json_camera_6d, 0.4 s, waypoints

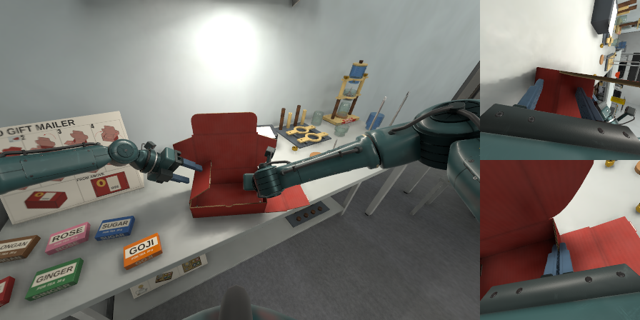R 65 77 608, -1 13 99, 100 -1 1, 2. L -160 48 583, 67 31 68, 70 -58 -42, 63. Base. Camera 475, 0 -80 -60
{"right": {"position": [0.065, 0.077, 0.608], "rotation": [-0.014, -0.991, 0.135, 1.000, -0.013, 0.011], "gripper": 0.002}, "left": {"position": [-0.160, 0.048, 0.583], "rotation": [-0.257, -0.755, 0.603, 0.698, -0.577, -0.424], "gripper": 0.063}, "base": [0.000, 0.000, 0.000]}

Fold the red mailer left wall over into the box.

{"right": {"position": [0.065, 0.079, 0.609], "rotation": [-0.017, -0.990, 0.141, 1.000, -0.015, 0.014], "gripper": 0.002}, "left": {"position": [-0.145, 0.060, 0.591], "rotation": [-0.221, -0.842, 0.491, 0.868, -0.400, -0.294], "gripper": 0.060}, "base": [0.000, 0.000, 0.000]}
